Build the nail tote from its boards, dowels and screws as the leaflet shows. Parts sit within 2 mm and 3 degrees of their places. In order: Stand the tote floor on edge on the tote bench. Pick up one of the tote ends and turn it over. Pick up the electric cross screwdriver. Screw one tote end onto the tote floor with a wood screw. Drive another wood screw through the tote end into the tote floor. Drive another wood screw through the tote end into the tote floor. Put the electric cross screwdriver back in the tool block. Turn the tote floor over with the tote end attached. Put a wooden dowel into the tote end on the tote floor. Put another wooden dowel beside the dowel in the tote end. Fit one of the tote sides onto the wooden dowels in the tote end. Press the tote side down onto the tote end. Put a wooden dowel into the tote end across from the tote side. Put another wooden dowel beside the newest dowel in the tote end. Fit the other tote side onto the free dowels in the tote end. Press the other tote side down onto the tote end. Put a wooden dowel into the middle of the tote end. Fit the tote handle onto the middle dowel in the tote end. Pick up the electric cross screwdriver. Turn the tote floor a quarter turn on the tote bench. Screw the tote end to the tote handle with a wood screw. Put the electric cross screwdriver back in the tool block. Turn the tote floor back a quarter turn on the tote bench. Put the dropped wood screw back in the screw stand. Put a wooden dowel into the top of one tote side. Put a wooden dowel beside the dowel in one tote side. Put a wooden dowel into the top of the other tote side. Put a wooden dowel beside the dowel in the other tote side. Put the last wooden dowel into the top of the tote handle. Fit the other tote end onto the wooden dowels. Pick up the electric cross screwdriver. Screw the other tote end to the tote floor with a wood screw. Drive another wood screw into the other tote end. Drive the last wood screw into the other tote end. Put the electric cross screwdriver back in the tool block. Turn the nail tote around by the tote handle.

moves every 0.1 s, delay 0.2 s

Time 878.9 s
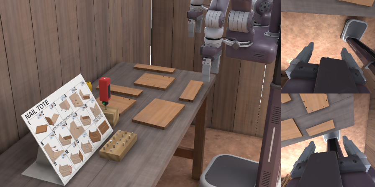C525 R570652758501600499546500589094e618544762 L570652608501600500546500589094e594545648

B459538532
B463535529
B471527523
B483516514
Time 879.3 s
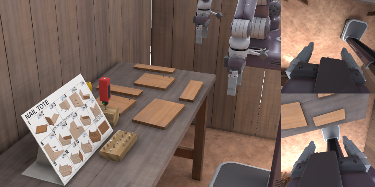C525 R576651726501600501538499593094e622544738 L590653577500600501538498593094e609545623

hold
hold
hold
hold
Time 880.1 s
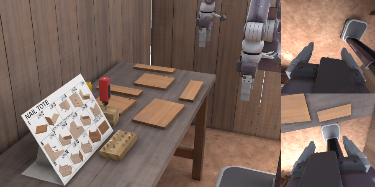C525 R577651720501600500536499593094e624544732 L594653571501600501536499593094e613545616

hold
hold
hold
R501504500e500504500 L501504500e500505499
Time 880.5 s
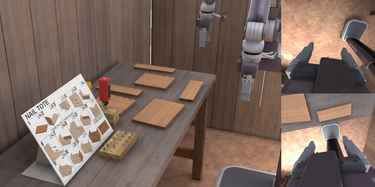C525 R577651720501600500536500593094e624544732 L594652571501600501536499593094e613545616

R501511501e500511500 L501510501e500511500
R501516501e500517500 L501515501e500517500
R500514501e501515500 L500513501e500516500
R501507501e501509500 L500507501
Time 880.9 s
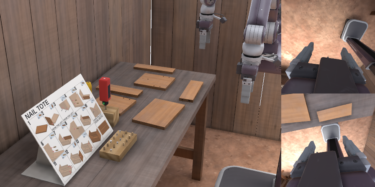C525 R577655720501600500536499593094e623548732 L595657571501600501536499593094e613549616

R501501501
hold
hold
L501500501
R500500501500500500496 L501500501500500500496
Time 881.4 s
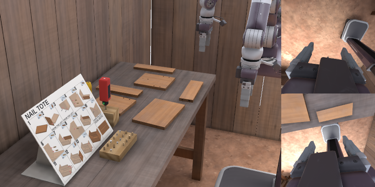C525 R577657720501600500536499593094e624550732 L594658571501600501536499593094e613551616

R498502500 L497501504
R496505499500500500493 L491504508500500500490
R494509499 L481510516500501500500
R492511499500501500488 L471515524500501500487
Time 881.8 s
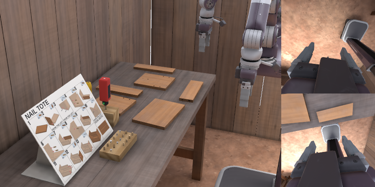C525 R576658720501600500536499593083e622551732 L593659572501600501536499593080e612552616

R488514498 L464519530
R485519497500501501486 L460520533500501501487
R482521496499501501500 L459521534500502501500
R481522495499502500486 L458521533500502501487
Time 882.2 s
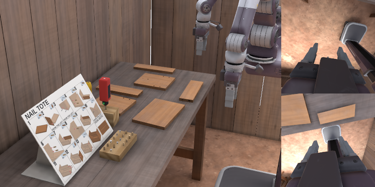C525 R571665718501600501537499593057e616555730 L578667583501600501537499593054e603554618

R481524495 L458521534
R480525495500501501486 L458521534500501501487
R480525495500501501500 L459521534
R480525494500502501486 L459521534501502502488
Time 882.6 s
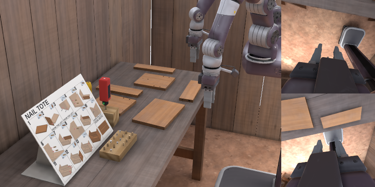C525 R563675716501600500539499592029e606564727 L560676597502600500539500592028e589560621

R480525494 L458521534
R480525494500501501493 L458521534501501501491
R480525494500501501500 L459521534500501501500
R480525494499502501494 L458521534500502501495
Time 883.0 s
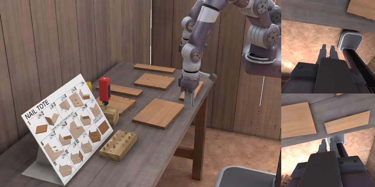C525 R554686713501600501541499591006e598576725 L543686610501600500540499591004e576569627

R480524495 L458521534
R481523495500501501500 L459521534501501501500
R482522495500501502500 L458520534501501502500
R483521495 L459520533500502502500
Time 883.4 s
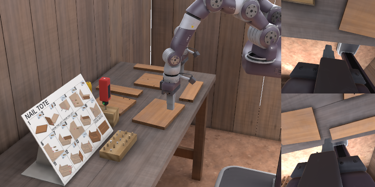C525 R545697711501600500543499590000e591588723 L525695623502600500542499591000e563580635

R486517496500501501500 L461519532
R489513497 L464518530500501501500
R492509498500501501500 L472513523
R495507498 L482508515501501501500
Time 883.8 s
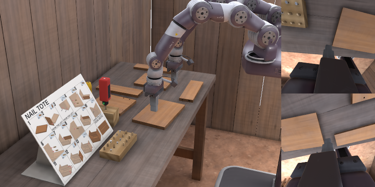C525 R539704709501600501544499590000e588599722 L509704636501600499544500590000e555594643

R498504499 L491503508
hold
L501499501500500501500
hold
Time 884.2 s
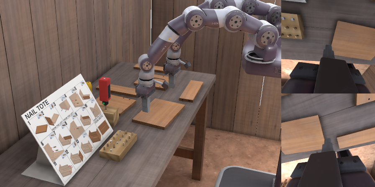C525 R537707708500600501544500590000e587602722 L503707640501600500545500589000e552599645

L501499500
hold
hold
R502498500
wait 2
